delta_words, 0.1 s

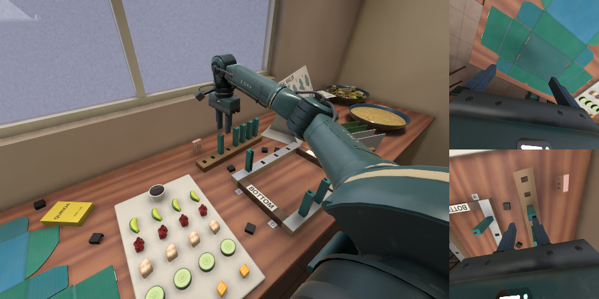R -3 336 591, 0 100 -1, -65 1 76, 35. L -521 273 -88, 0 100 0, 58 0 81, 110. Base. Camera 489, 0 59 81, 100 0 0

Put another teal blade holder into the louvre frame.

R left 12 down 8 away 13 tipaway 1 ccw 1 L right 0 B500500500
